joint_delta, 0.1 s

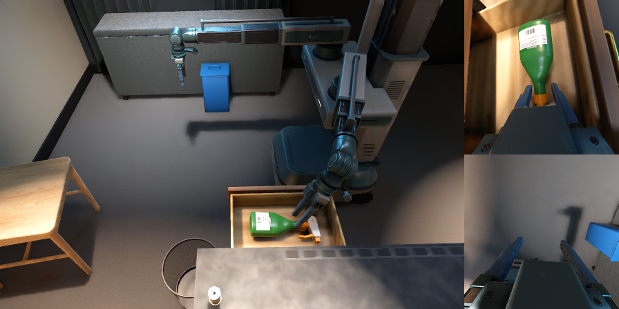R joints 0 153 189 0 -90 0, 793 -170 642, 0 0 -100, 0 -100 0, 80. L joints 71 56 63 23 -69 -79, 328 712 675, 46 21 -86, -1 -97 -24, 41. Torso joints 391. Camera 528 1228 1551, 1 -68 -73, -100 1 -2

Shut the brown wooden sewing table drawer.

L496482482571573464460
